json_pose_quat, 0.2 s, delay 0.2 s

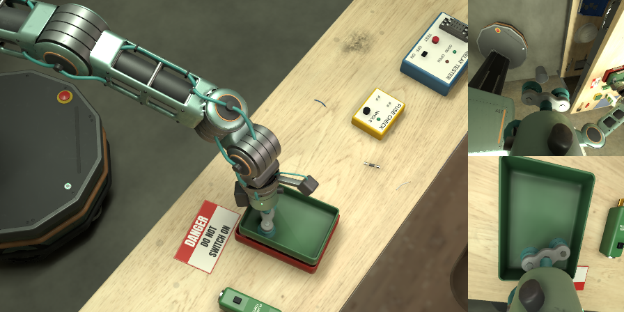R 653 -647 940, 12 -22 -97, -21 -96 19, 0. L 470 -19 1195, -11 -36 -92, 49 -83 27, 40. Camera 529 -1222 2211, 5 49 -87, 99 -13 -1
{"right": {"position": [0.653, -0.647, 0.940], "rotation": [0.103, 0.987, -0.098, 0.070], "gripper": 0.000}, "left": {"position": [0.470, -0.019, 1.195], "rotation": [0.166, 0.951, 0.238, -0.102], "gripper": 0.040}}

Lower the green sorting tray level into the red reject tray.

{"right": {"position": [0.654, -0.643, 0.938], "rotation": [0.107, 0.987, -0.098, 0.074]}, "left": {"position": [0.470, -0.019, 1.196]}}
